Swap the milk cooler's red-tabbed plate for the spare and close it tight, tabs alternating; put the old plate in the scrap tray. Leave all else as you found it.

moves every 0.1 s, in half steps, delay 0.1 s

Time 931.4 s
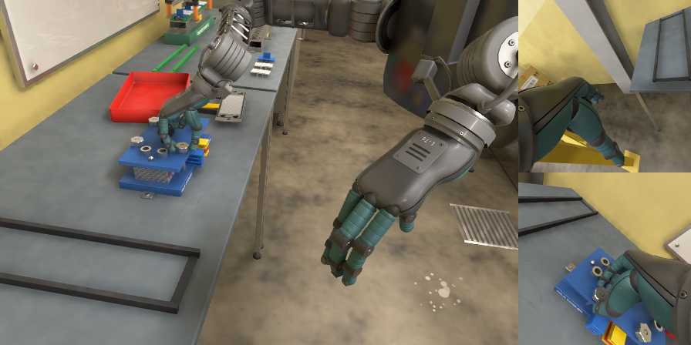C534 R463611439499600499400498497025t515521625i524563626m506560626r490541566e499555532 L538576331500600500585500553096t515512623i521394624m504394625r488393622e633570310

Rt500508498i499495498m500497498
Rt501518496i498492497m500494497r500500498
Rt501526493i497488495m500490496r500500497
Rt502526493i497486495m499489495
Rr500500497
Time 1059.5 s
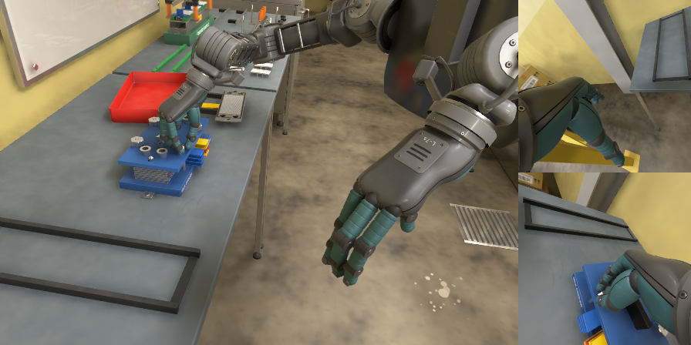C534 R465611439500600500418500442004t515535624i524554626m506554626r490540566e512583538 L539576331501600500585499552096t515512623i521394624m504394625r488393622e633569310

R502500500500450500500t500505500
R502500500498416500500t500505498i499495498m500496498e501462526
R500498502498406500500t501511496i498493498m499492497r500500497e490448519
R498498500498408500500t501516493i497490496m499488495
R498498500498408500500t500517493r500500497
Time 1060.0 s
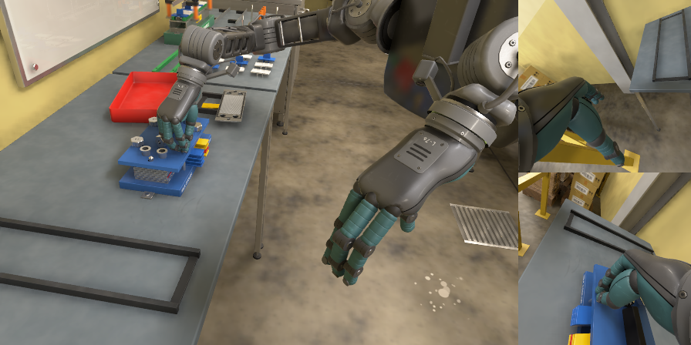C534 R465611439500600501456501410000t516539624i523548625m506552626r490540565e511576542 L539576331501600500585499552096t515512623i521394624m504394625r488393622e633569310

R500496496498404500500t500517493i498494497r500500497
R499494494498398500500i498493497r500500497
R499494494498392500500
R501494494498390498500r500501497e457508406
R503494494500390500500
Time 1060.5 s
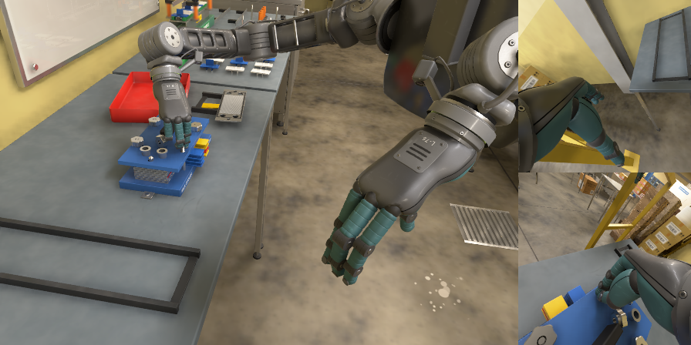C534 R464611440499600500543501410000t516541623i523546624m506544622r490540560e504580529 L539576332501600500585499552096t515512623i521394624m504394625r488393622e633570310

R503494494500412500500t501516493m499497498r500501497
R503496496502454500500
Rm500496498r500501498
R506504497t502512495i498494497m501498499
Rt501507498i499496499m501500501r500501500
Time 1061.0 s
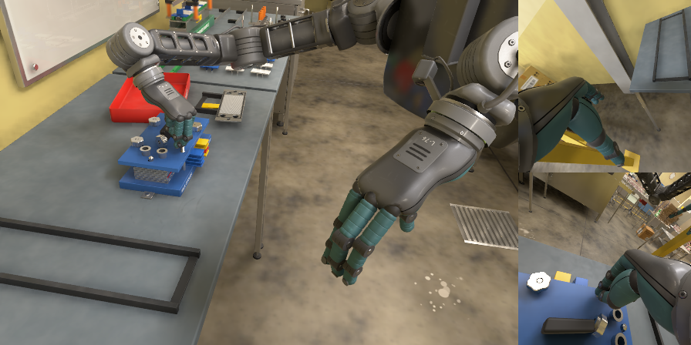C534 R464609440499600500586500450000t515542623i523546624m505544622r490542557e498579514 L539576331501600500585499552096t515512623i521394624m504394625r488393622e633569310

Rt501504499i499498499m500503501r500500501
Rt500494501i500508502m501512503r500499504
R504506500502498500500t499483501i501521502m501522502r500497507
R504510500t499480501i501522501m501521502r500498507
R504512498502524500500t500493500i501518500m500514502r500500506
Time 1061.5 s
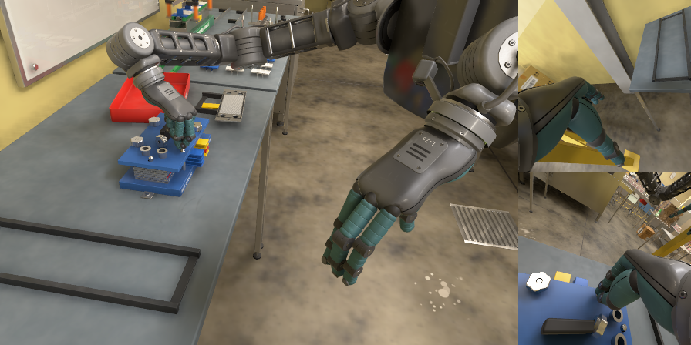C534 R464609440499600500587500450000t515536624i524550626m506553623r490541560e498579514 L539576331501600500585499552096t515512623i521394624m504394625r488393622e633569310

R504508500502568500500t500494500i499513498m499509500
R500502504502598500500i499506500m499505500r500500502
R500500504500608500500
R502500500500608500500
R502500498500604500500e536468580
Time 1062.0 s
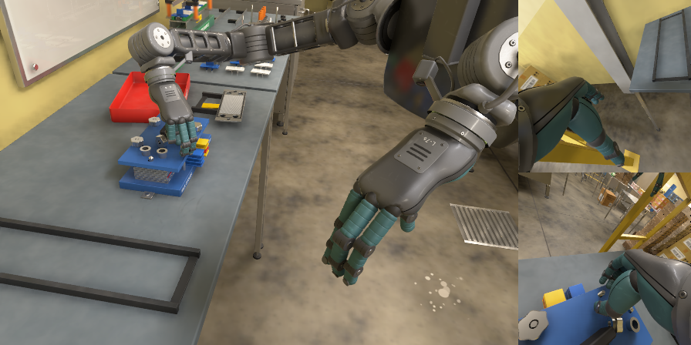C534 R465611440499600501542501409033t515523624i524572625m506571625r490540566e504580529 L539576332501600500585499552096t515512623i521394624m504394625r488393622e633569310

R502500500500600500500
R502500502498596500500
R502502498498592500500e520514518
R502502496500596500500e518564486
R502502498502600500500t500505500i500495500m500496500e510574465
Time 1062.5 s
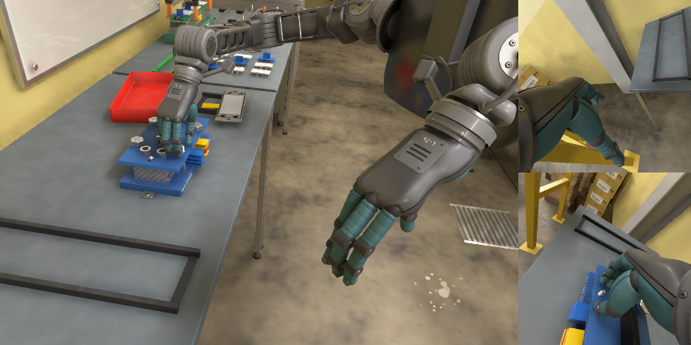C534 R465611439500600501455500411034t515523624i523572625m506571625r490540566e511575543 L539576332501600500585499552096t515512623i521394624m504394625r488393622e633569310

R495502505502572500500
Rt500505500i500495500m499497501
Rt500504500i500495500m500497501
Rt500504500i500495500m500497501
Ri500495500m500495500
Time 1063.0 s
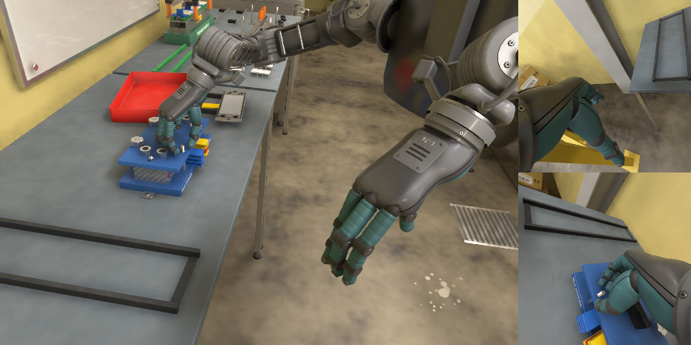C534 R465611440500600500418500443022t515528624i523566626m506566625r490540566e513585538 L539576332501600500585499552096t515512623i521394624m504394625r488393622e633569310

Rt500504500i500494500m500495500
Rt500504500i500494500m500495500
Rt500504500i500494500m500495500
Rt500504500i500494500m500495500
Rt500504500i500494500m500495500
